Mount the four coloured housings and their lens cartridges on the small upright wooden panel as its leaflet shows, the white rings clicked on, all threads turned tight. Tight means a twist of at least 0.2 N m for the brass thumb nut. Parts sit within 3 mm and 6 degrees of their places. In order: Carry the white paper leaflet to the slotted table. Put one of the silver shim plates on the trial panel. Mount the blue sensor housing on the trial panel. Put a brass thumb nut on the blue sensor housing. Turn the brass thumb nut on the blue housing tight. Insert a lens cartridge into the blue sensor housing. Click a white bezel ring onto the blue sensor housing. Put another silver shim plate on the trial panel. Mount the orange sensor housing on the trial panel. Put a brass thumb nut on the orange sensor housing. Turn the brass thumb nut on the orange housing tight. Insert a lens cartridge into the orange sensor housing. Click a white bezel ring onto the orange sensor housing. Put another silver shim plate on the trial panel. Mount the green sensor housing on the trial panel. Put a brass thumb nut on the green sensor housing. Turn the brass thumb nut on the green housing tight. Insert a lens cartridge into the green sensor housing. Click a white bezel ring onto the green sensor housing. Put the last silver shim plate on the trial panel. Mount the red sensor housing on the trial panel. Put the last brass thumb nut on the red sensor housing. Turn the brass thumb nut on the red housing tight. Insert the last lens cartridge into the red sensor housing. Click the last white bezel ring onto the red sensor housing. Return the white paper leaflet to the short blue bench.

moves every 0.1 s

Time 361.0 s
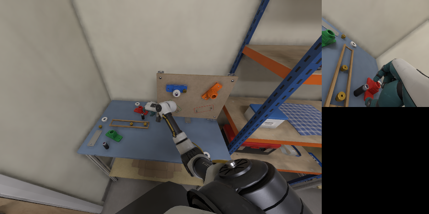C542 R473639394473591531414462534024t515520624i515573625m506543574r490540566l479539560e537619296 E470542

R500498498 B527501568
B524501558
B519501547
B514500536
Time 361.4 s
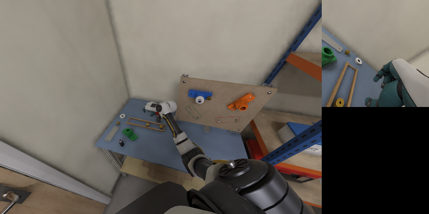C542 R474639393473591531414463534024t515520624i515573625m506543574r490540566l479539560e537620297 E470542

B509500523
hold
hold
hold
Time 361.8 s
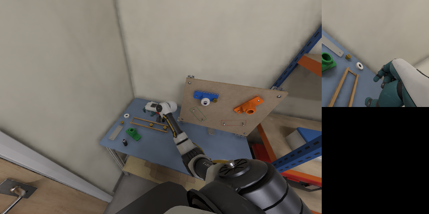C542 R474639393473591531414462534024t515520624i515573625m506543574r490540566l479539560e535620299 E470542

hold
hold
R499500500499500499500
R500505498496498495500
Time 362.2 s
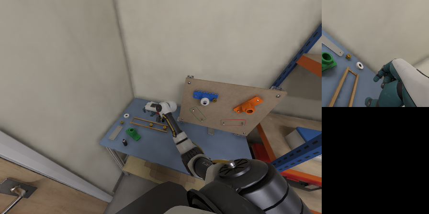C542 R474640394473591530413463534024t515520624i515573625m506543574r490540566l479539560e535619299 E470542

R501511497492496490500
R503513496489495487500
R504513497487496486500
R505511497487496487500
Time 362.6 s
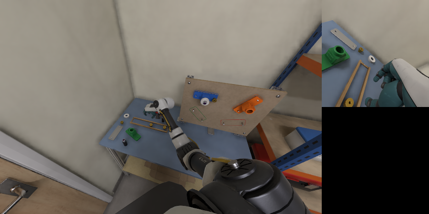C542 R475646392488598515407483533024t515520624i515573625m506543574r490540566l479539560e529616304 E470542

R506510498487497488500
R504513497489497490500
R501516497491498493500
R499512496495498496500
